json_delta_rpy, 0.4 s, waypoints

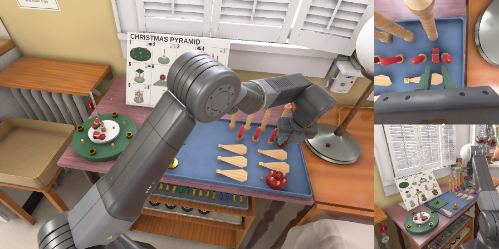R 684 -297 52, 22 11 -97, 44 -90 -1, 22. Base. Camera 61 -282 643, 60 38 -70, 54 -84 1

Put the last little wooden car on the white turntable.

{"arm": {"position": {"x": -0.4, "y": 2.1, "z": 0.9}}, "base": {"forward": -0.1, "left": 0.2, "turn_left": 0.0}}
